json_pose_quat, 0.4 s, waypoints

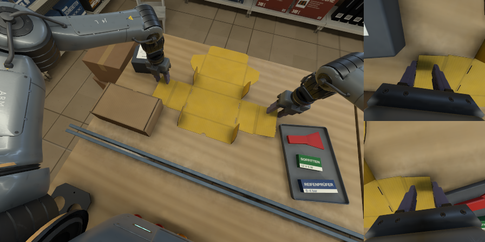R 602 -277 895, 0 9 -100, 1 -100 -9, 42. L 595 257 893, 0 -9 -100, 1 -100 9, 41. Base. Camera 213 19 1466, 34 12 -93, 34 -94 0
{"right": {"position": [0.602, -0.277, 0.895], "rotation": [0.045, -0.999, -0.003, 0.000], "gripper": 0.042}, "left": {"position": [0.595, 0.257, 0.893], "rotation": [0.044, 0.999, 0.006, -0.001], "gripper": 0.041}, "base": [0.000, 0.000, 0.000]}

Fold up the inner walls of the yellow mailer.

{"right": {"position": [0.602, -0.255, 0.924], "rotation": [0.053, -0.999, -0.006, 0.000], "gripper": 0.040}, "left": {"position": [0.595, 0.235, 0.922], "rotation": [0.053, 0.999, 0.002, 0.000], "gripper": 0.040}}
